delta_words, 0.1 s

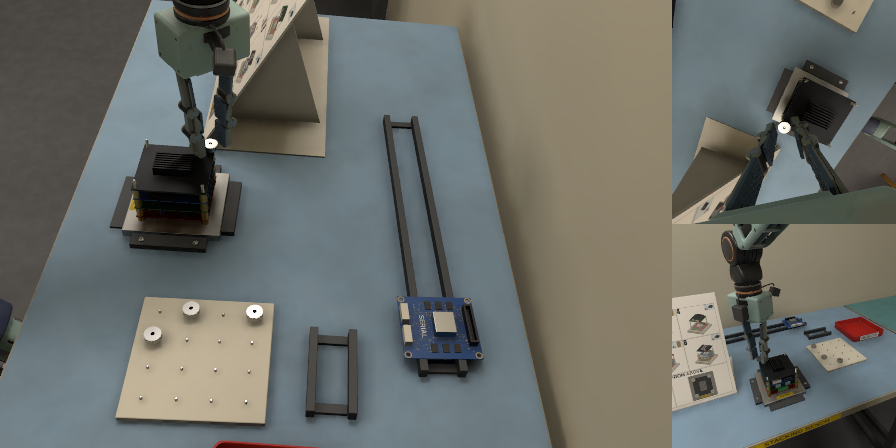R -118 575 684, 0 100 0, -77 0 -64, 28. Base. Camera 675, 7 73 68, 100 -9 0

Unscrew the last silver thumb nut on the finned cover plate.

R right 0 cw 27 B500500500
